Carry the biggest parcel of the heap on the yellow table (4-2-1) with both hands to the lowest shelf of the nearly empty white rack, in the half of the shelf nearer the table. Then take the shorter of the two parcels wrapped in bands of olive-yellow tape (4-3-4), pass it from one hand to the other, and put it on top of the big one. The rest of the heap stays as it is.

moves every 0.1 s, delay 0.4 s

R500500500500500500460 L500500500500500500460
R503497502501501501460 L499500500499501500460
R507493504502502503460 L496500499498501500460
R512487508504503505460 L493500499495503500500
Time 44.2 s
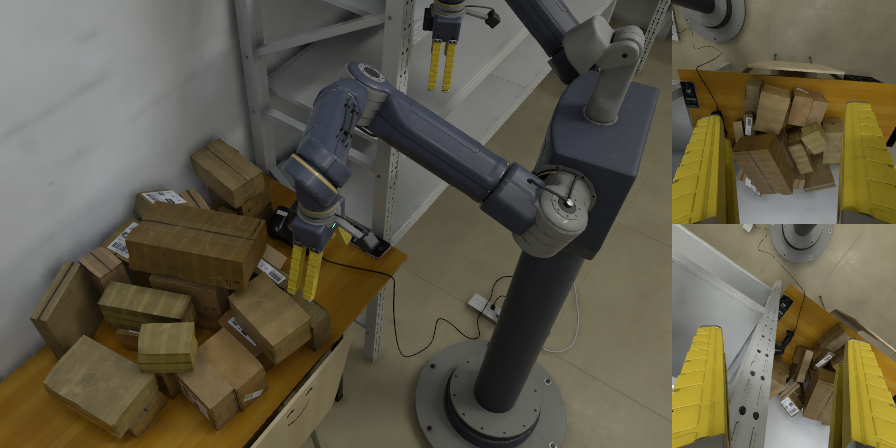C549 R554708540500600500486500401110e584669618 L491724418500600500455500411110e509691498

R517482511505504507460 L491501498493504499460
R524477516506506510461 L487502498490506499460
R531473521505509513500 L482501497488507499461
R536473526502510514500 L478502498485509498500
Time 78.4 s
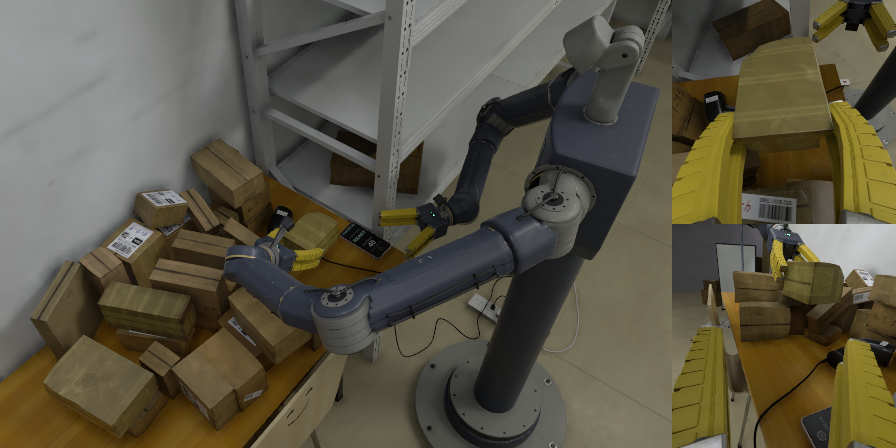C549 R534825519412496453453500588110e620810625 L479811499551557564577503436084e501740403

R493498499501502499500 L523512506499516501500
R493499500501502499500 L520510507499513501500
R495500500501502499500 L515507505499509500500
R496499499500502499500 L511505504499506500500
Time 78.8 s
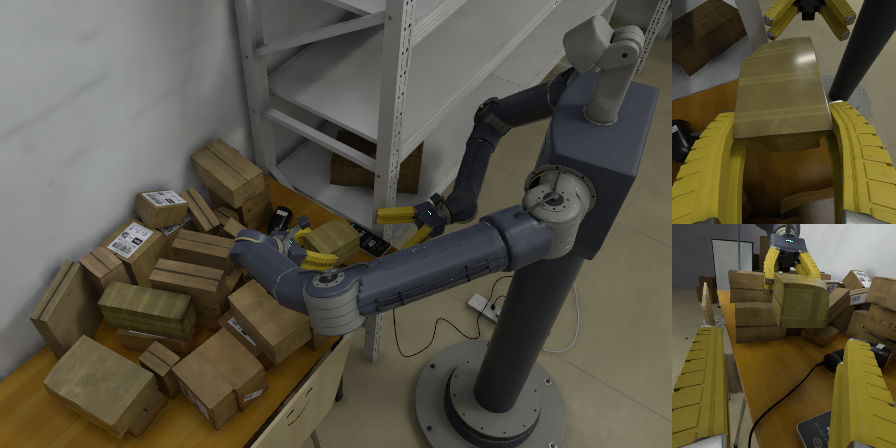C549 R532823519411498455455499589110e617810625 L490816501565561545556501417084e497741412

L506502502500504500500
hold
L500499500500500499500
hold
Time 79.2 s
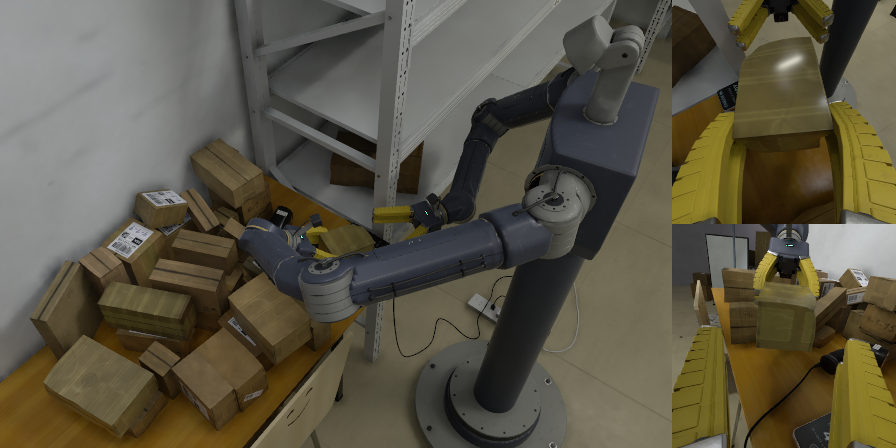C549 R529823519410500457457499590110e616810623 L496820503570562535544500410084e495742418

hold
R499501500 L504501504500500499500
R497502500500501499500 L508503507500501498500
R495503499500502498500 L514504510500502498500
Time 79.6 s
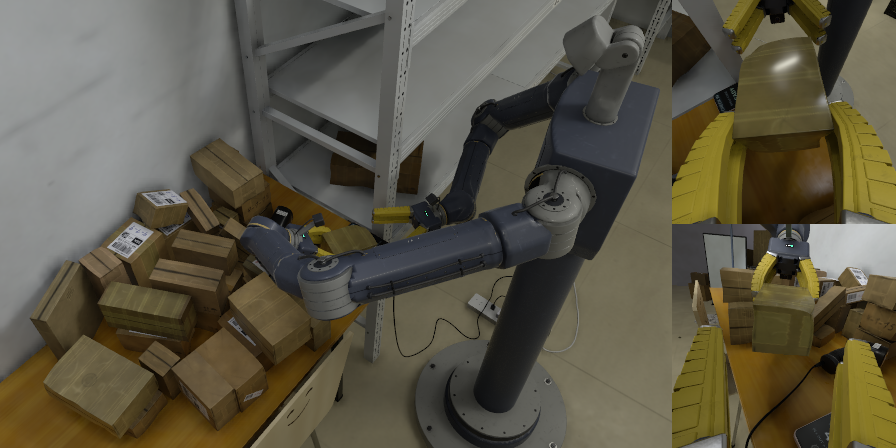C549 R529823519409500457457499591110e616811623 L497820503571562533543500410084e495742419

R495504499500503498500 L517504512500502497500e497503512
R495504500500503498500 L518505513500503497500
R495504501500503498483 L516505512500503497500
R495502500500502498500 L513504509
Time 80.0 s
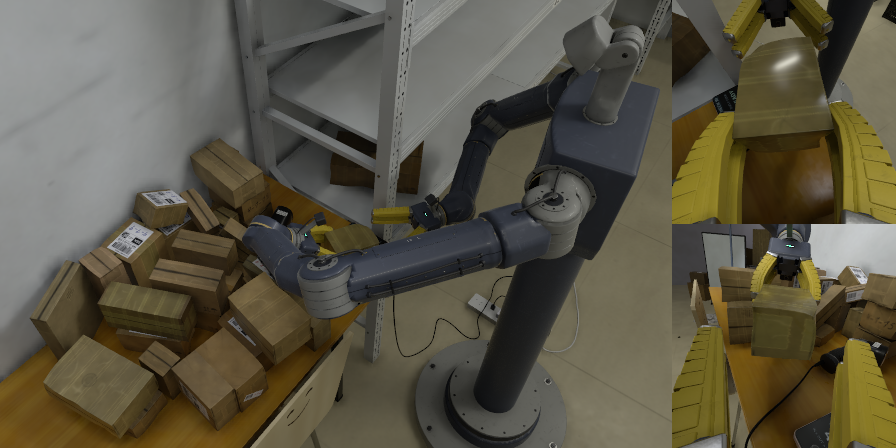C549 R528824519409501459459500591110e615811622 L500821506573561532541499409084e494743421

R497502500 L510502507500501499500
R498501500500501499500 L505501504
R500501500 L502500501
L500500499500500499500
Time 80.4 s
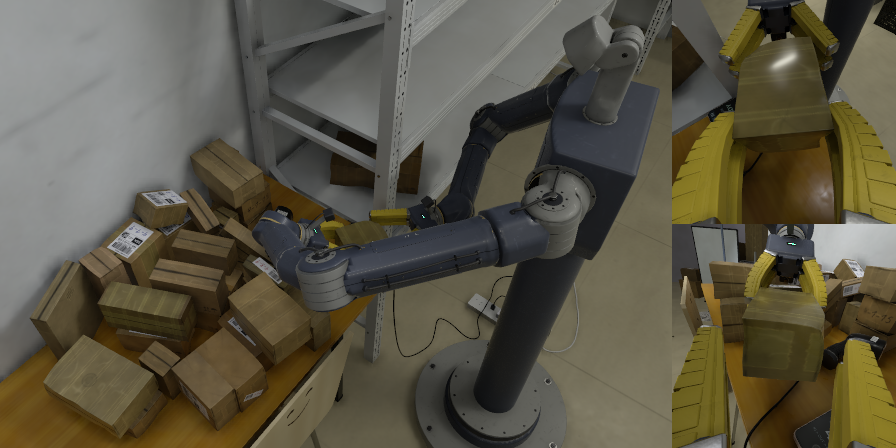C549 R526825519408503462462501593110e614812620 L506823511576558529538497408084e493745426

R500500500500500500479
hold
R500500500
hold
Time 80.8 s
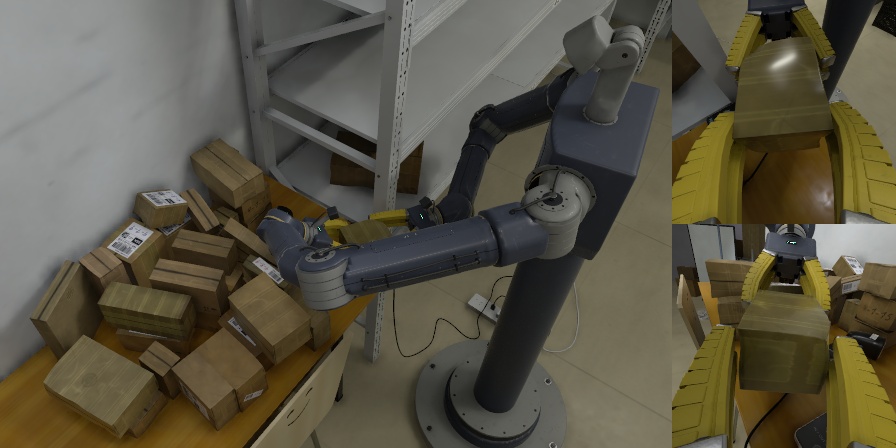C549 R526826519407504463463501593093e614813619 L508823512576558529537497407084e493745427

hold
hold
L499499500500500500523
hold
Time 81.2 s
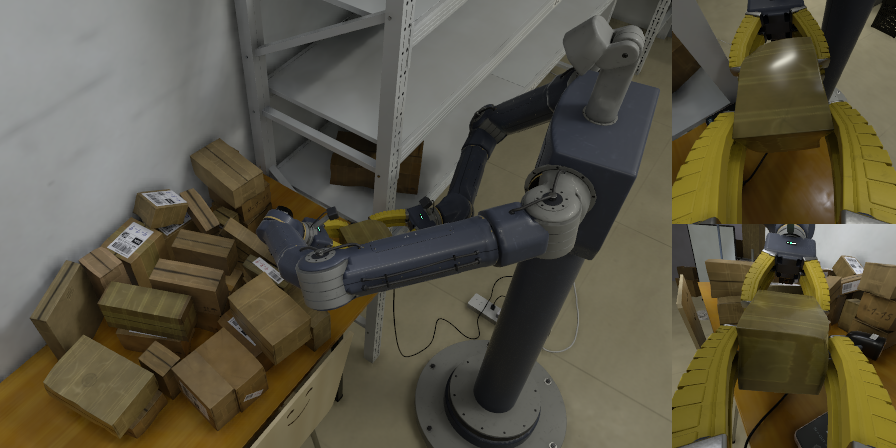C549 R526826519407504463463501593084e614813619 L508823512577557529537497407084e493745427

hold
L500500500
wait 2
L500500500
hold
